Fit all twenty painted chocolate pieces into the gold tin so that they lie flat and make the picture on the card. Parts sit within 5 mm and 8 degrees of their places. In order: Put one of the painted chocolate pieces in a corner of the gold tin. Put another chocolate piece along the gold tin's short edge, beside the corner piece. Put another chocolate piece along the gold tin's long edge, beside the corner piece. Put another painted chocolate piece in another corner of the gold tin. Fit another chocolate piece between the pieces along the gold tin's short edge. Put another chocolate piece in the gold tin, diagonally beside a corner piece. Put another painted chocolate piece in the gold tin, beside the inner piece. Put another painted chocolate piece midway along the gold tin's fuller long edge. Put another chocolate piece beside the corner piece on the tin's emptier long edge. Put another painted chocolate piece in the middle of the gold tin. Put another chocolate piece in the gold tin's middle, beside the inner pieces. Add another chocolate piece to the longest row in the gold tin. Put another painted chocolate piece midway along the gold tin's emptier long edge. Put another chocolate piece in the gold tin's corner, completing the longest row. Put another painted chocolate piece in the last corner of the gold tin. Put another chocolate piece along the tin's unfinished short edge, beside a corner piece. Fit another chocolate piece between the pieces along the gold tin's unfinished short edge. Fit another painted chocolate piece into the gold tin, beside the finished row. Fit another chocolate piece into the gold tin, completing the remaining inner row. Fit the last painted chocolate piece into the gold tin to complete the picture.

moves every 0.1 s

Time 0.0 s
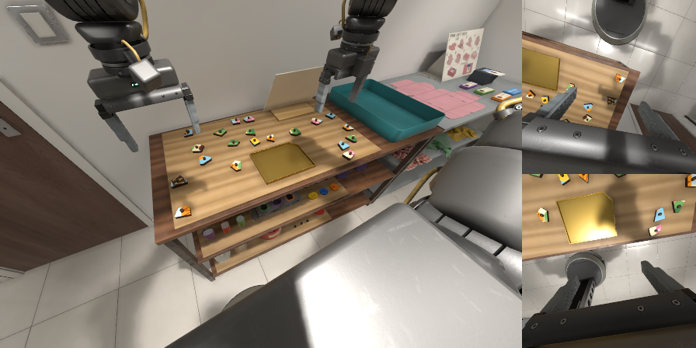C550 R555563357500600500589500546110e600486313 L456558316500600500411500454110e438472249 E472550

hold
B500500498
B500500493
B500500486
B500500478
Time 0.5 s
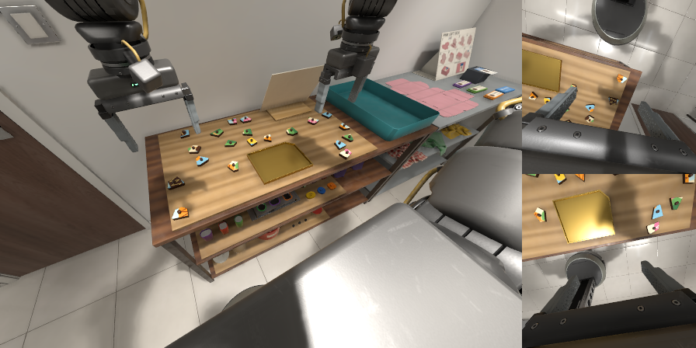C550 R555563357500600500589500546110e599486313 L456558316500600500411500454110e438472248 E472550

B500500471
R502500500 B500500464
L501500500 B500500458
L501500500 B500500452
B500500446
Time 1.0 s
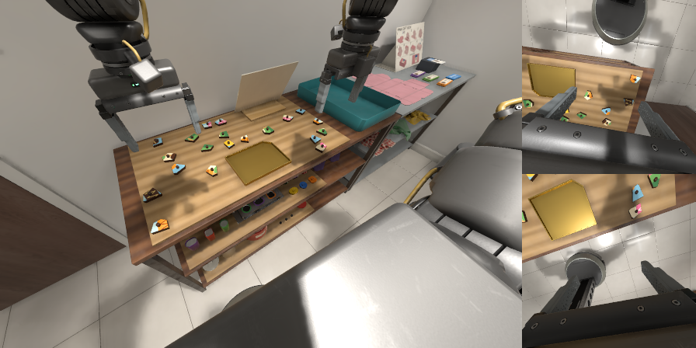C550 R555563358500600500589500546110e598486314 L457558316500600500411500454110e438472248 E472550

R501500499 B500500441
B500500436
B500500431
B500500426
L501499500 B500500424
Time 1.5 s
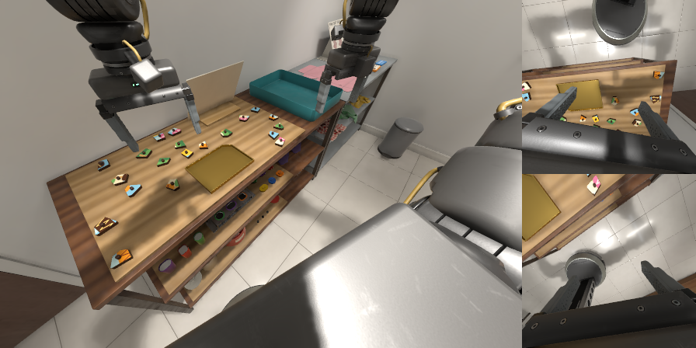C550 R555563357500600500589500546110e597486315 L457558316500600500411500454110e438472247 E472550

B500500421
R500499499 B500500417
B500500416
B500500415
B500500414
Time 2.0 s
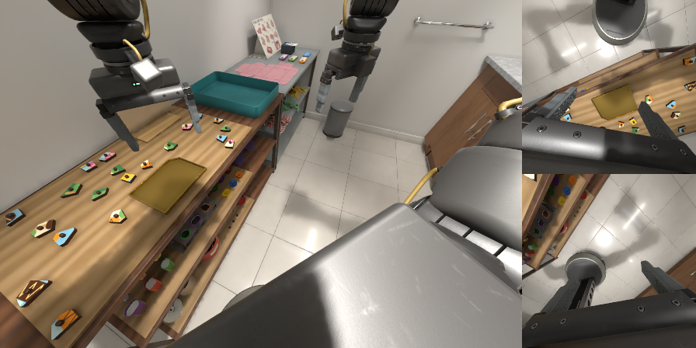C550 R555563357500600500589500546110e597486315 L457558317500600500411500454110e437472247 E472550

B500500415
B500500415
B500500415
B500500418
B500500420
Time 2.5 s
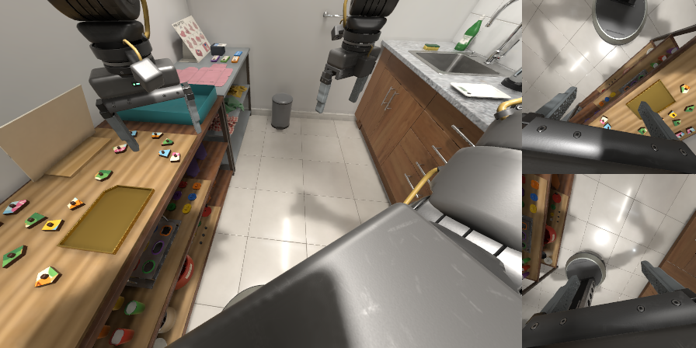C550 R555563357500600500589500546110e597486315 L457558317500600500411500454110e438472247 E472550

B500500423
B500500425
B500500430
B500500436
B500500441
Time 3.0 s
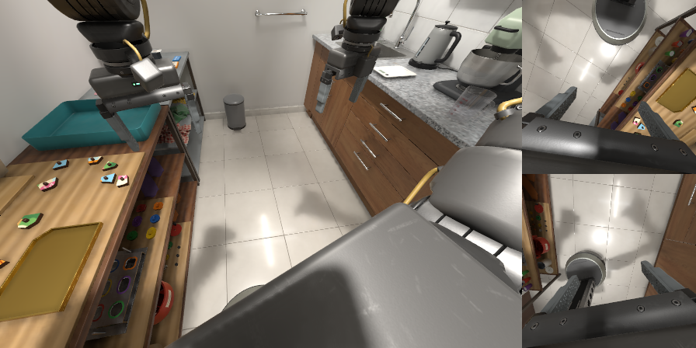C550 R555563357500600500589500546110e598486314 L457558317500600500411500454110e438472248 E472550

B500500446
B500500451
R499500500 L499500499 B500500457
B500500463
B500500470
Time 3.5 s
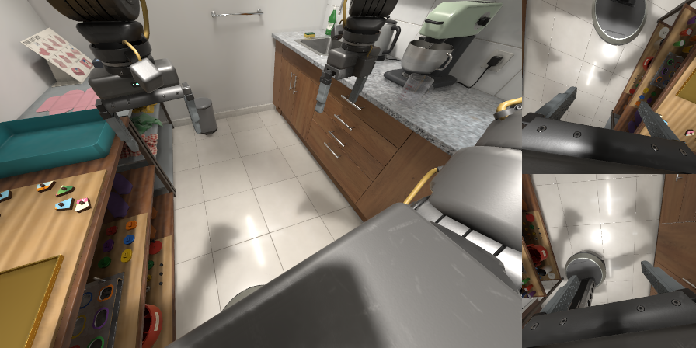C550 R555563357500600500589500546110e599486314 L457558316500600500411500454110e438472248 E472550

B500500478
R498499500 B500500485
L498500499 B500500492
R498500500 B502500498
B507500500
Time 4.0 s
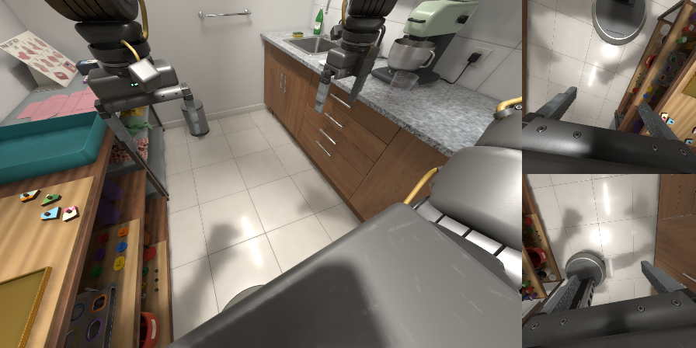C550 R555563358500600500589500546110e600486313 L456558316500600500411500454110e438472249 E472550

B515500500
B524500501
B532500501
B540500500
B547500500
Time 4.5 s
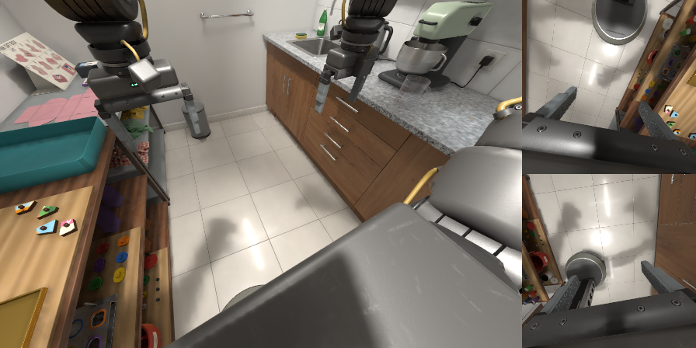C550 R555563358500600500589500546110e601486311 L456558316500600500411500454110e439472247 E472550

B553500500
L499501502 B557500500
B563500500
B566500501
B570500500
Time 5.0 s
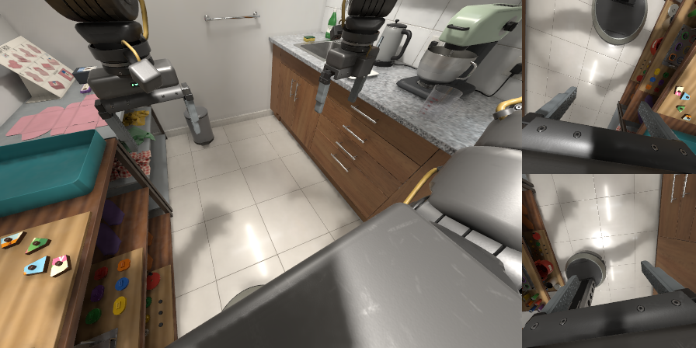C550 R555563358500600500589500546110e601486310 L456558316500600500411500454110e440472246 E472550

B572500500
B572500500
B571500500
B571500500
B568500500
